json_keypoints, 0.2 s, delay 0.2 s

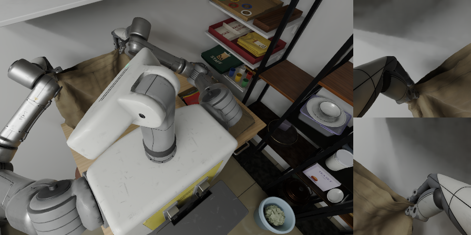R 719 -178 500, 27 14 -95, 95 14 29, 0, tips 17 40 135, 28 51 135, 8 54 137, -11 51 131. L 714 138 500, 28 -13 -95, -95 11 -29, 0, tips 17 -39 135, 19 -55 135, 8 -52 136, -12 -51 132. Base. Camera -97 79 1087, 44 -34 -83, -60 -80 2
{"right": {"points": [686.6, -194.9, 613.9, 709.8, -179.6, 496.7, 728.7, -176.8, 502.6], "thumb": [16.6, 39.5, 135.1], "index": [28.4, 51.1, 134.8], "middle": [7.7, 54.3, 136.6], "ring": [-11.1, 51.3, 131.2]}, "left": {"points": [680.8, 154.2, 614.1, 704.8, 139.1, 497.1, 723.8, 137.0, 503.0], "thumb": [16.6, -39.2, 135.3], "index": [18.7, -54.6, 135.4], "middle": [8.1, -52.0, 135.9], "ring": [-11.5, -51.4, 131.7]}, "base": [0.0, 0.0, 0.000]}

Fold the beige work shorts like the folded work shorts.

{"right": {"points": [688.6, -196.3, 596.6, 711.2, -180.5, 479.4, 730.5, -177.2, 485.4], "thumb": [20.3, 68.8, 122.4], "index": [20.7, 38.5, 128.9], "middle": [6.0, 43.8, 130.9], "ring": [-11.1, 52.0, 131.2]}, "left": {"points": [683.7, 155.5, 597.1, 706.9, 140.1, 480.0, 725.9, 137.5, 485.8], "thumb": [20.7, -70.5, 122.5], "index": [21.2, -37.7, 128.6], "middle": [6.0, -43.1, 131.1], "ring": [-11.5, -51.8, 131.3]}, "base": [0.1, 0.0, 0.000]}
